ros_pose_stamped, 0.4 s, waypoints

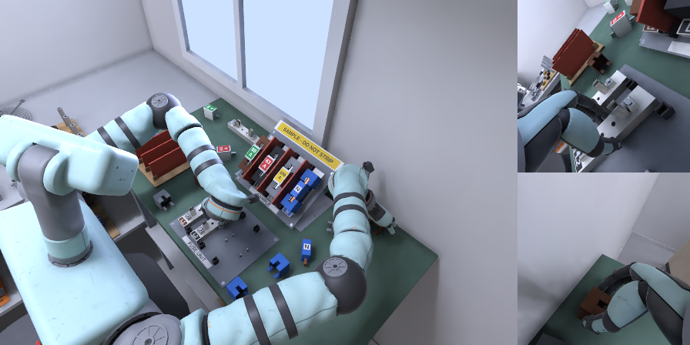R 714 -283 44, 44 9 -90, 1 -100 -10, 44, tips 13 11 105, 18 67 105, 3 67 105. L 391 28 25, -2 -8 -100, 0 -100 8, 29, tips 12 -18 105, 18 -60 106, 4 -60 106. Base. Camera 144 -422 803, 44 49 -76, 74 -67 0
right_pose: {position: {x: 0.7140, y: -0.2832, z: 0.0442}, orientation: {x: -0.973, y: 0.007, z: -0.224, w: 0.049}}
right_gripper: {position: 0.0437}
right_thumb: {thumb_x: 0.0130, thumb_y: 0.0107, thumb_z: 0.1047}
right_index: {index_x: 0.0179, index_y: 0.0667, index_z: 0.1051}
right_middle: {middle_x: 0.0032, middle_y: 0.0672, middle_z: 0.1050}
left_pose: {position: {x: 0.3913, y: 0.0279, z: 0.0247}, orientation: {x: 0.999, y: -0.002, z: -0.009, w: 0.039}}
left_gripper: {position: 0.0288}
left_thumb: {thumb_x: 0.0123, thumb_y: -0.0185, thumb_z: 0.1048}
left_index: {index_x: 0.0177, index_y: -0.0597, index_z: 0.1057}
left_middle: {middle_x: 0.0036, middle_y: -0.0601, middle_z: 0.1063}
base: {forward: 0.0000, left: 0.0000, turn_left: 0.000}

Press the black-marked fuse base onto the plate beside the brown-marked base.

right_pose: {position: {x: 0.7131, y: -0.2840, z: 0.0417}, orientation: {x: -0.973, y: 0.007, z: -0.224, w: 0.049}}
right_gripper: {position: 0.0309}
right_thumb: {thumb_x: 0.0131, thumb_y: 0.0171, thumb_z: 0.1047}
right_index: {index_x: 0.0179, index_y: 0.0592, index_z: 0.1051}
right_middle: {middle_x: 0.0032, middle_y: 0.0595, middle_z: 0.1049}
left_pose: {position: {x: 0.3912, y: 0.0266, z: 0.0414}, orientation: {x: 0.999, y: -0.002, z: -0.009, w: 0.040}}
left_gripper: {position: 0.0381}
left_thumb: {thumb_x: 0.0123, thumb_y: -0.0118, thumb_z: 0.1037}
left_index: {index_x: 0.0176, index_y: -0.0653, index_z: 0.1048}
left_middle: {middle_x: 0.0036, middle_y: -0.0656, middle_z: 0.1054}
